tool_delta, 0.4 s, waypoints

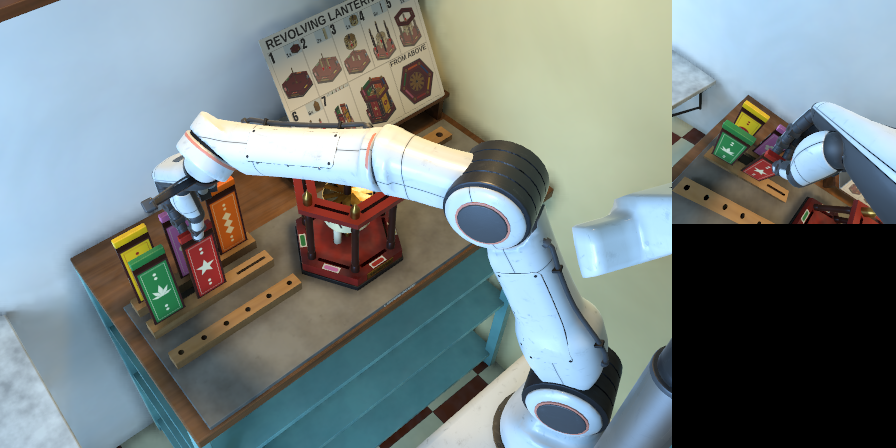R -280 911 794, 4 100 -4, -63 6 78, 6, tips 21 51 177, 34 78 179, 8 79 178, -14 61 79, -30 56 75. Base. Camera 1129, -2 75 66, 100 2 0

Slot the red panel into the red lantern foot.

R500500469500500500494t503525491i498490497m500490495r500500500l501500501 B500500500
